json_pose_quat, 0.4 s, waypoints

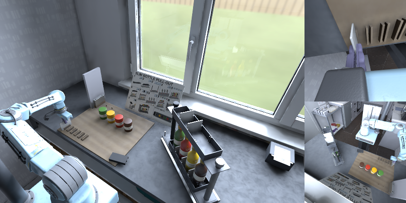R 368 531 66, 0 0 -100, 0 -100 0, 3. Base. Camera -81 -438 886, 69 43 -58, 54 -84 1
{"arm": {"position": [0.368, 0.531, 0.066], "rotation": [0.002, -1.000, -0.002, 0.001], "gripper": 0.003}, "base": [0.000, 0.000, 0.000]}

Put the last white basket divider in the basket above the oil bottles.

{"arm": {"position": [0.369, 0.527, 0.105], "gripper": 0.000}}
